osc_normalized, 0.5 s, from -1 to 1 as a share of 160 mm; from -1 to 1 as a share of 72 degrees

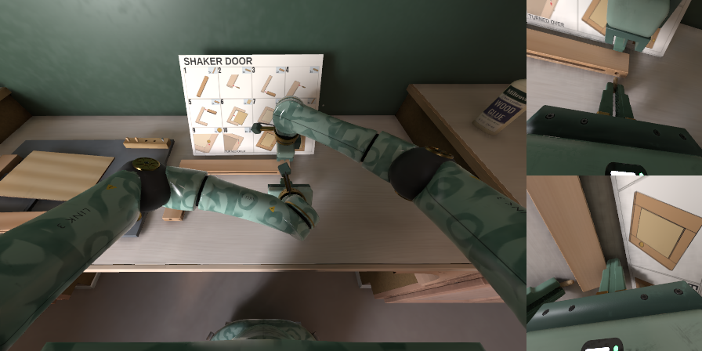R 630 -62 776, 21 1 -98, 98 0 21, 0. L 528 -67 777, 83 1 -56, 1 -100 0, 6. Base. Head 0 53. Camera 180 0 1270, 60 0 -80, 0 -100 0

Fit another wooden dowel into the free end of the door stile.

[0.000, -0.003, -0.005, 0.000, 0.000, 0.000, 1.00, 0.051, -0.003, 0.032, 0.000, 0.000, 0.000, 1.00, 0.000, 0.000, 0.000, 0.000, 0.000]
